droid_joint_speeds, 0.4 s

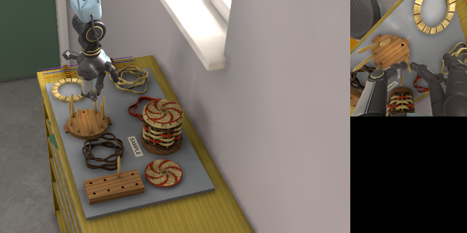R joints -15 63 2 110 13 2 -38, 622 186 121, 7 7 -99, 74 66 10, 5, tips 0 -15 175, 30 95 177, 0 13 178, -30 95 176. Torso joints 857. Base. Camera 119 -1235 1315, 38 66 -65, 89 -45 7

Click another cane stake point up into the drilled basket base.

[-0.10, -0.04, -0.09, -0.01, 0.02, 0.12, 0.04, 0.91, 0.000, -0.018, 0.001, 0.000, 0.018, -0.009, 0.000, 0.017, 0.001, 0.000, 0.017, -0.010, 0.000, 0.000, 0.000, 0.000]
